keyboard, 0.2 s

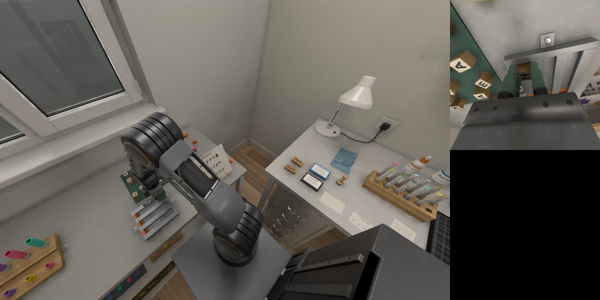R -314 702 326, 6 100 -7, 68 -9 -72, 23. Base. Camera 742, 0 75 66, 100 0 0

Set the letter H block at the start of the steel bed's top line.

> d2 f5 i3 j2 x5
